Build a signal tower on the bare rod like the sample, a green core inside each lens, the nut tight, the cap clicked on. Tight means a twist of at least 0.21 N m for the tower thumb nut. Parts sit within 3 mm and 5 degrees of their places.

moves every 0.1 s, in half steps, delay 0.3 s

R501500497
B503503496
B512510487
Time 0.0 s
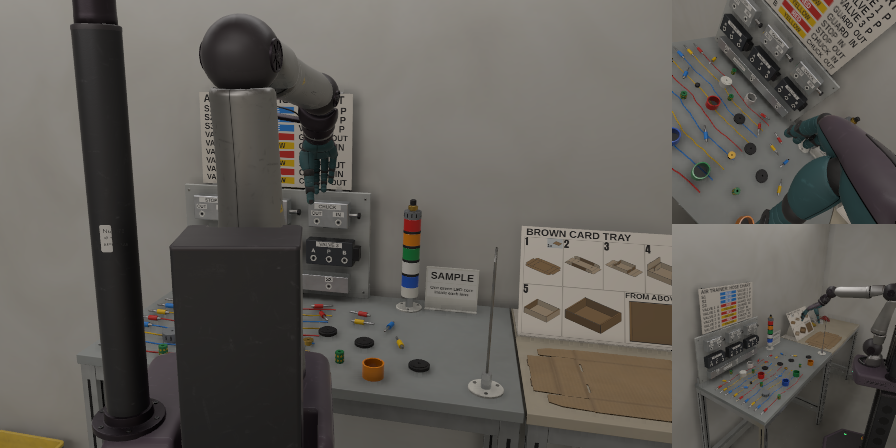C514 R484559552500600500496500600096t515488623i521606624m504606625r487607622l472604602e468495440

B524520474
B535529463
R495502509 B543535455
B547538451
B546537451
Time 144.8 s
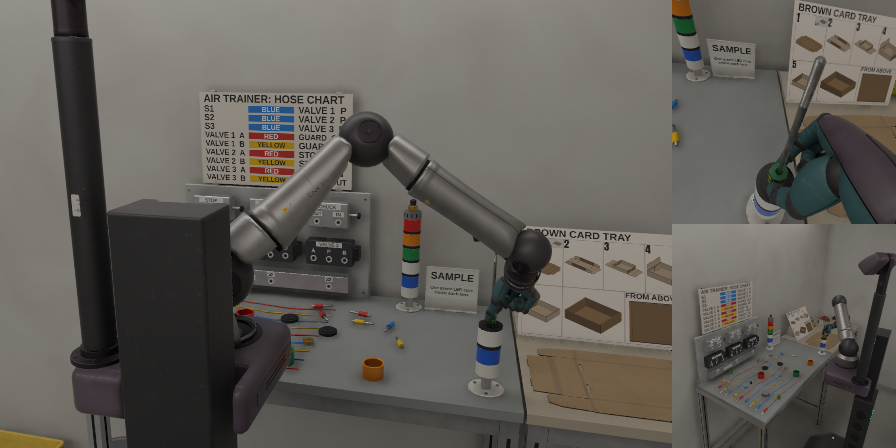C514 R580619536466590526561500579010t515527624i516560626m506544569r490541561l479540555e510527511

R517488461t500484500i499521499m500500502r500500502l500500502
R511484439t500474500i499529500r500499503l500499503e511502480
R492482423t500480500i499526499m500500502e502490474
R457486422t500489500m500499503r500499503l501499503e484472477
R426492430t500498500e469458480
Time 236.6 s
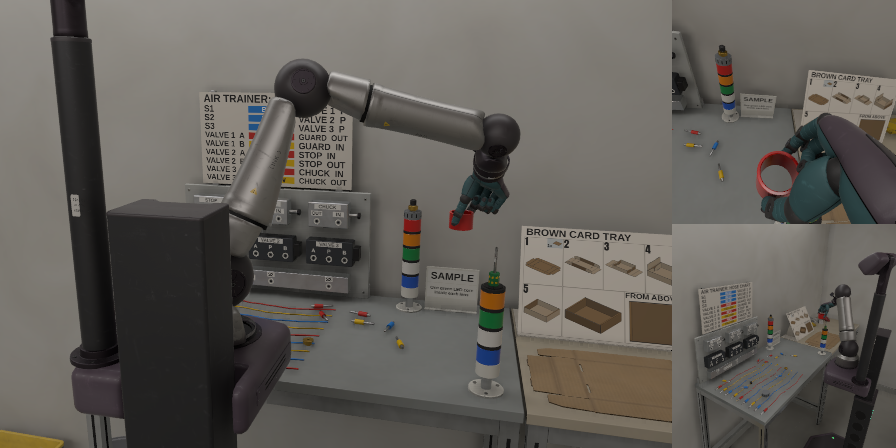C514 R571569541466590526561500579032t515512625i515573625m507544569r490541561l479540556e488508506

R517604486e538530512
R505620494499502498500e532530517
R499612496
R498592497
R496556498
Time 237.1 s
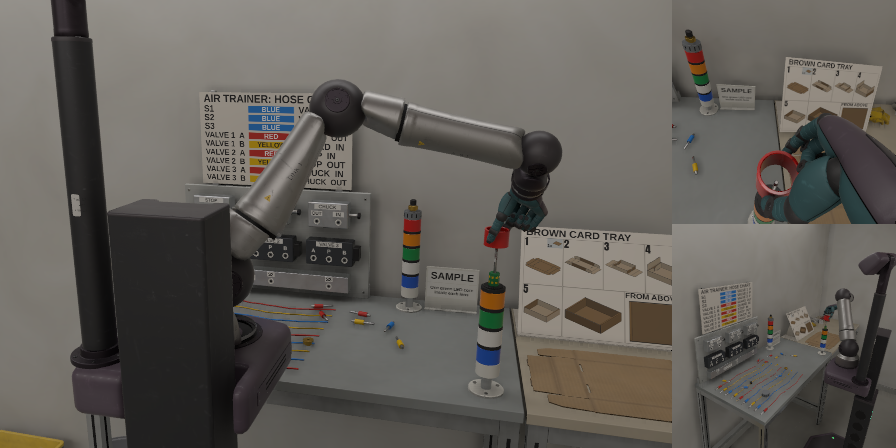C514 R581581536466590526561500579031t515512625i515573625m507544569r490541562l479540556e499515507

R496528498
hold
hold
hold
hold
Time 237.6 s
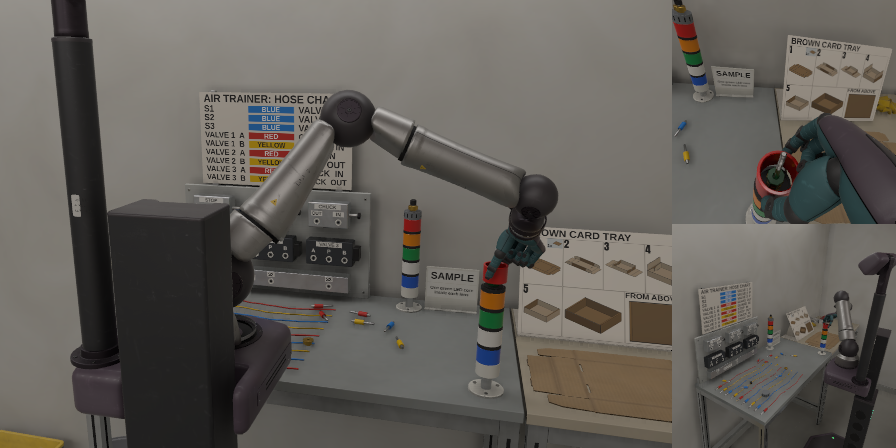C514 R581596536467591526562500578031t515512625i515573625m507544569r490541562l479540556e502518508

hold
hold
R493496500
hold
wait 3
R499502498500500503500
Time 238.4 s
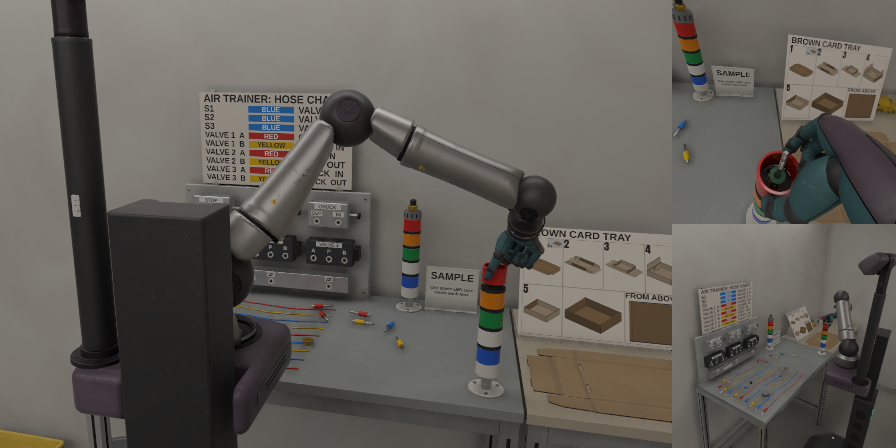C514 R580596536467591526562500578031t515512625i515573625m507544569r490541562l479540556e502518508

R500504500
R500506500499500506500
R500504500
R499506498
R499508498
R498510497
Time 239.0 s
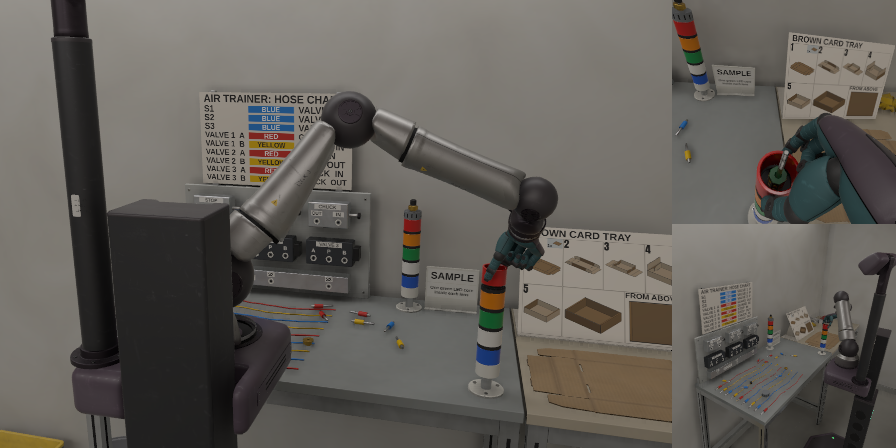C514 R581596536465590526562502578031t515512625i515573625m507544569r490541562l479540556e503519509

R499508498
hold
R497502500
hold
hold
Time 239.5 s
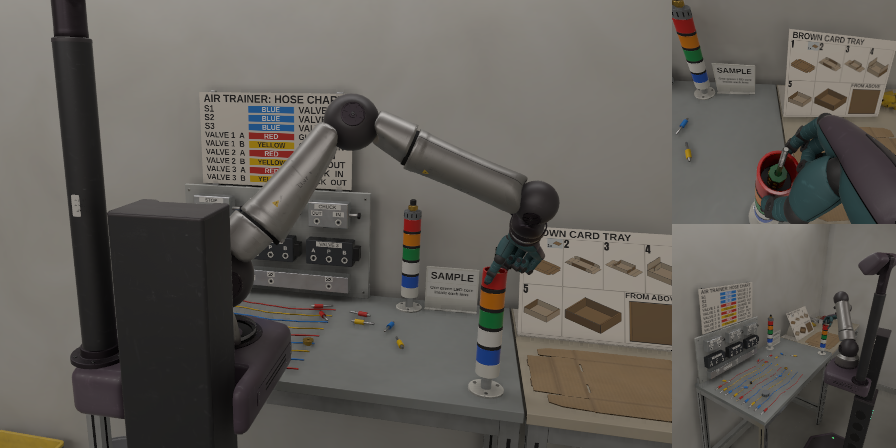C514 R581598536464590526562502578031t515512625i515573625m507544569r490541562l479540556e504519509

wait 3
R496500498
hold
hold
R497500500500496500500t500503500i500497500
R499498498500492500500t500501500i500499500
R499498498500490500500t500499500i500501500
R499494498500490500500t500497500i500503500
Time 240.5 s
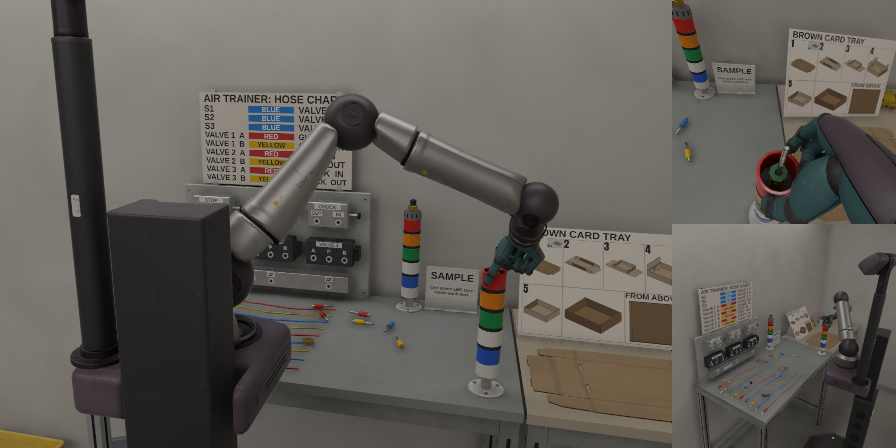C514 R581598536464590526562502579032t515512625i515573625m507544569r490541562l479540556e504519509

R502476496t500495500i500505500
R507454493t500486500i500518500m500500503r500500502l500500502
R503424490t500491500i500516500m500500504
R493404493m500500504
R462404502m499500503r500500502l500500502
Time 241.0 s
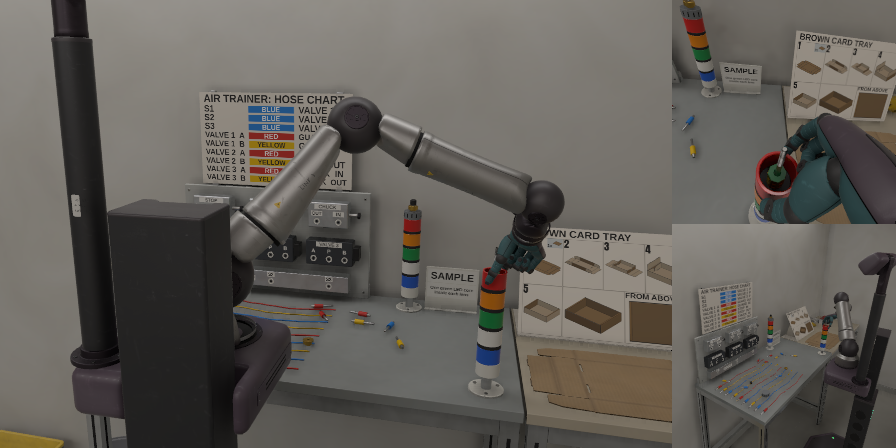C514 R582595535463590523557502582047t516503625i515585626m507544570r490541563l479540557e505520508

R433422516t499501500e429446504
R400452532e407438507
R378480542500498500500r500499501e396438505
R364506547500496500500
R361522549
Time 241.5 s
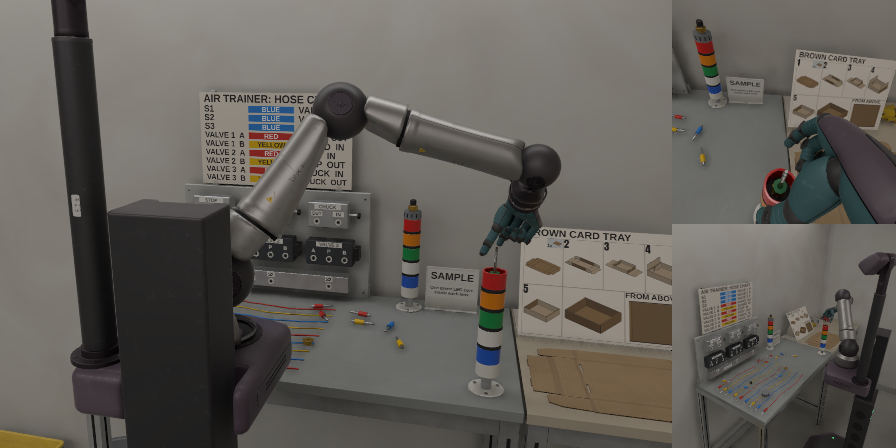C514 R574580537463590524557502582052t515501625i515592625m506544574r490541565l479540559e495512507

R359534550500494500500
R362540551500492500500
R362544551500492500500
R364546550500490500500
R363546548500488500500
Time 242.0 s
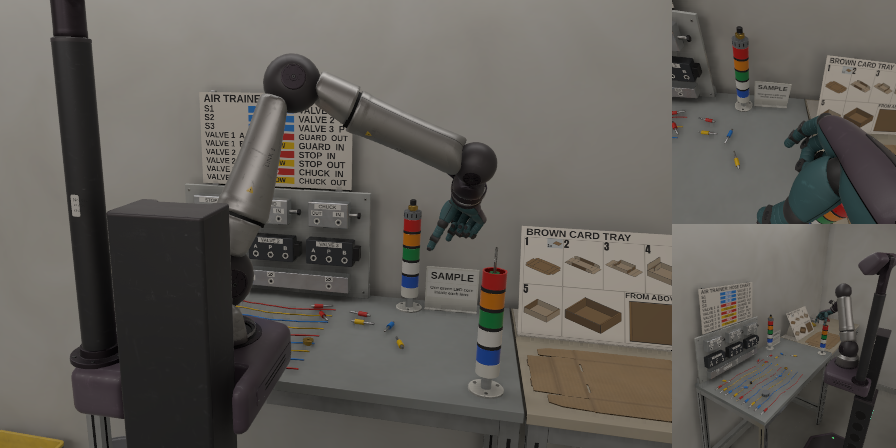C514 R547584547463590523555502583052t515501625i515592625m506544574r490540566l479540559e475502505

R364548547500486500500
R366548546500484500500
R365550544500482500500
R365552541500478500500
R365554541500476500500
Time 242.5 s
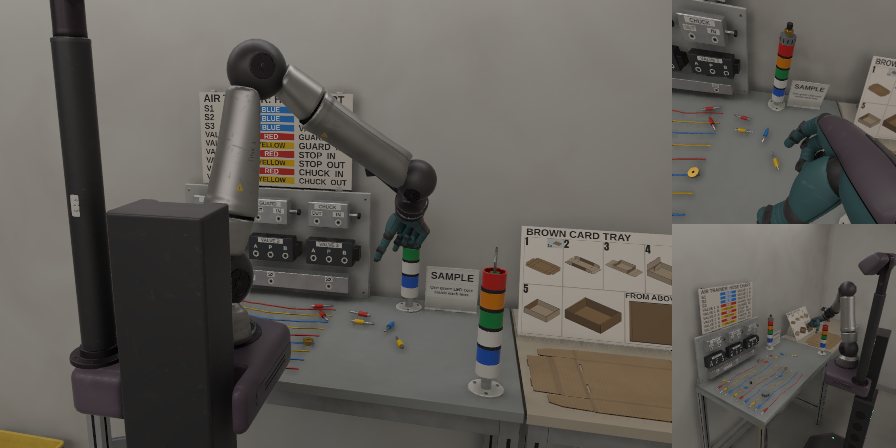C514 R518595558461590519547502588052t515501625i515592625m506544574r490540566l479540559e462497499

R367556540500472500500
R366558539500470500500
R366560536500466500500
R367560533500462500500
R367560533502458499500
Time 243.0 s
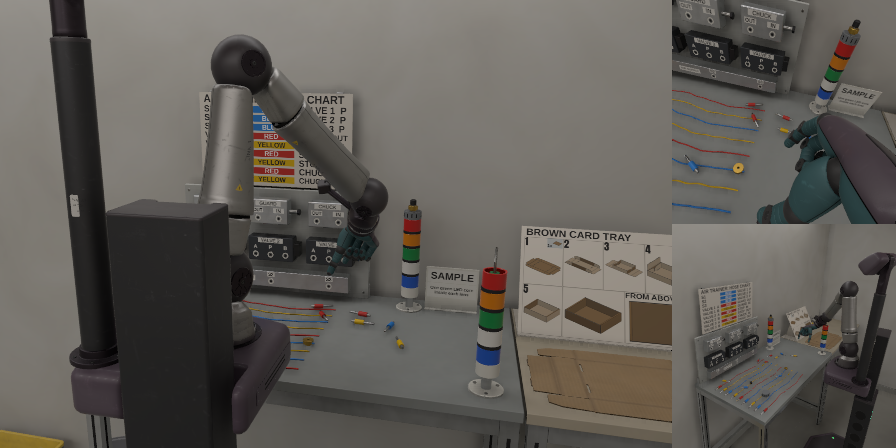C514 R491606566458590512531502595052t515501625i515592625m506544574r490540566l479540559e458496497

R367560533503456500500e507514559
R367560533503454500500
R369558534501452502500
R372556534500450500500
R376554536502448499500
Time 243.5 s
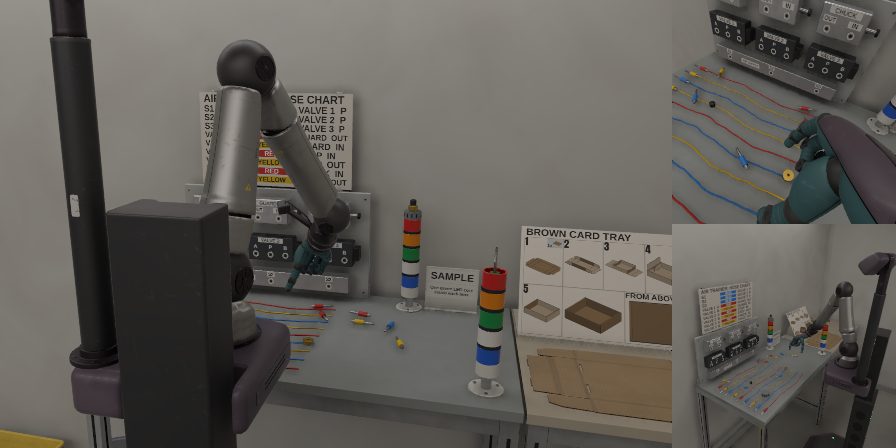C514 R467617572457590501505501600052t515501625i515592625m506544574r490540566l479540559e459499506

R378550535502448499500
R381548535503448500500
R382546534501448502500
R382546534503448500500
R379548537503450500500
